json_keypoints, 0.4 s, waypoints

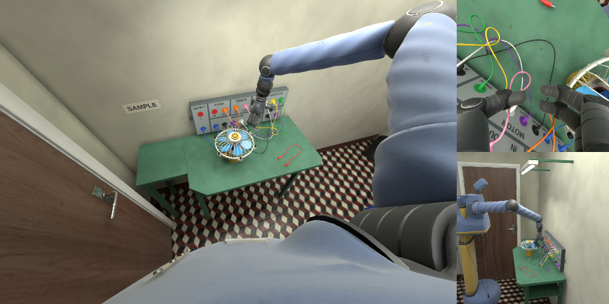R 821 -349 186, 5 4 -100, -70 72 -1, 21, tips 0 -22 158, 15 21 160, -15 21 160. Base. Head -12 53. Camera 131 -24 855, 59 -13 -80, -22 -98 0
{"arm": {"points": [814.4, -354.0, 305.6, 835.2, -364.0, 186.1, 806.4, -334.4, 185.7], "thumb": [0.0, -22.4, 158.3], "index": [15.2, 21.4, 160.1], "middle": [-15.2, 21.3, 160.3]}, "base": [0.0, 0.0, 0.000], "head": [-0.218, 0.918]}

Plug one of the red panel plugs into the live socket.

{"arm": {"points": [732.4, -419.8, 251.7, 753.7, -420.8, 131.8, 714.4, -408.4, 131.8], "thumb": [0.0, -23.2, 158.6], "index": [15.2, 21.5, 160.0], "middle": [-15.2, 21.2, 160.4]}}
